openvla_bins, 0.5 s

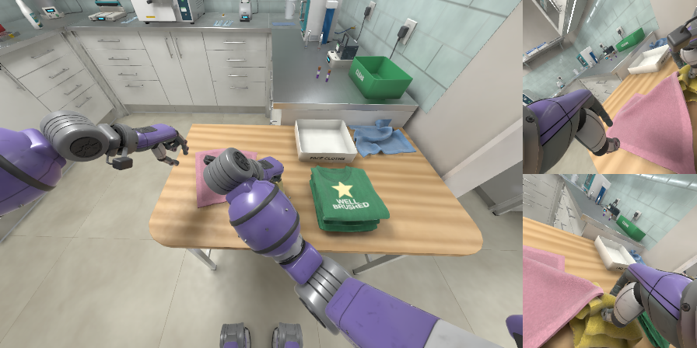R 18 27 529, 9 55 83, 69 -64 34, 5, tips 16 33 123, 15 62 124, 7 45 62, -10 43 56. L -237 -51 508, 11 47 88, -49 79 -36, 13, tips 15 -27 124, 16 -67 126, 6 -43 74, -10 -40 66. Base. Head 0 52. Camera 1309, 0 -62 -78

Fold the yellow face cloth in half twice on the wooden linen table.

128 130 129 128 128 128 0 128 129 128 129 126 127 128 128 128 128 128 128 128 128 128 128 128 128 36 128 128 128 128 128 128 128 128 128 128 128 128 128 128 128 128 128
